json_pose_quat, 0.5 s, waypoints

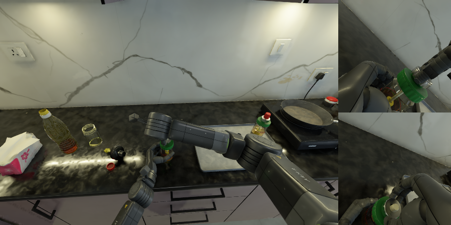R 475 -13 136, 4 4 -100, 89 -45 2, 31, tips 15 24 124, 23 69 125, 6 70 125, -10 43 56, -22 42 51. L 478 -14 63, 57 -81 -12, -82 -57 0, 51, tips 15 -12 124, 21 -78 125, 4 -79 125, -13 -80 122, -27 -88 110. Base. Head -3 40. Camera 76 -4 624, 76 -4 -64, -5 -100 0
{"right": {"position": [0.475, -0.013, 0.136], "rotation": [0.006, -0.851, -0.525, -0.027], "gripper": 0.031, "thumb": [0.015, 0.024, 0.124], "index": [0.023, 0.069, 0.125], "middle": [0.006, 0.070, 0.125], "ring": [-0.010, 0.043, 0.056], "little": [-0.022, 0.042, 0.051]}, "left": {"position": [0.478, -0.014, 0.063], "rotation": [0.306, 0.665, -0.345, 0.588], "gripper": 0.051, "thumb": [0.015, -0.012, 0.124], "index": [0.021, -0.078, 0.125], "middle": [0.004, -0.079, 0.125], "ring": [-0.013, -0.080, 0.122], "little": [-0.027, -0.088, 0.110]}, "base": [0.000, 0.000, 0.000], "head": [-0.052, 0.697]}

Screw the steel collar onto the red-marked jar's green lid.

{"right": {"position": [0.475, -0.014, 0.135], "rotation": [0.000, -0.896, -0.444, -0.028], "gripper": 0.017, "thumb": [0.018, 0.050, 0.116], "index": [0.023, 0.057, 0.121], "middle": [0.006, 0.058, 0.121], "ring": [-0.010, 0.042, 0.056]}, "left": {"position": [0.480, -0.014, 0.062], "rotation": [0.303, 0.666, -0.346, 0.587], "gripper": 0.037, "thumb": [0.017, -0.039, 0.119], "index": [0.020, -0.062, 0.123], "middle": [0.004, -0.070, 0.124], "ring": [-0.013, -0.077, 0.121], "little": [-0.027, -0.089, 0.110]}, "head": [-0.050, 0.695]}
